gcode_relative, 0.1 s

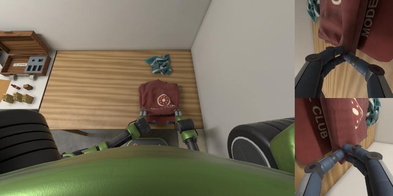R 343 -202 114, 78 0 -63, 63 0 78, 0, tips 0 -7 145, 12 5 146, -12 7 147. L 343 26 114, 78 -1 -63, -63 0 -78, 0, tips 0 7 144, 12 -7 147, -12 -6 147. Base. Head 0 68. Camera 87 0 1022, 38 0 -93, 0 -100 0

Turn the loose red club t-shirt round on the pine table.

T1 G91 G1 X9.9 Y0.0 Z10.8 A-0.2 B-1.0 C0.0 S0.0
T2 G91 G1 X9.3 Y0.1 Z11.3 A0.0 B-0.9 C0.0 S0.3
